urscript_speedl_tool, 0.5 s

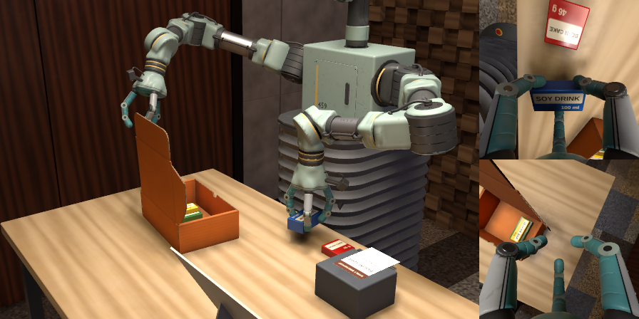R -277 430 1476, -24 87 -44, -53 26 81, 44, tips 0 -30 147, 26 15 146, -26 15 147. L 162 599 1225, 0 100 0, -19 0 -98, 55, tips 0 34 146, 28 -16 146, -35 -20 147. Base. Camera 657, 0 34 94, 100 1 0

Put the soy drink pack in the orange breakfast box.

speedl(in_tool([0.000, 0.000, 0.000, 0.00, 0.00, 0.00]), a=5) # right
rq_move(176) # right
set_thumb([0.000, 0.000, 0.000]) # right
set_index([0.000, 0.000, 0.000]) # right
set_middle([0.000, 0.000, 0.000]) # right
speedl(in_tool([0.000, 0.000, -0.055, 0.00, 0.00, 0.00]), a=5) # left
rq_move(185) # left
set_thumb([0.000, 0.000, 0.000]) # left
set_index([0.000, 0.005, -0.001]) # left
set_middle([0.000, 0.000, 0.000]) # left
set_base([0.000, 0.000, 0.000])
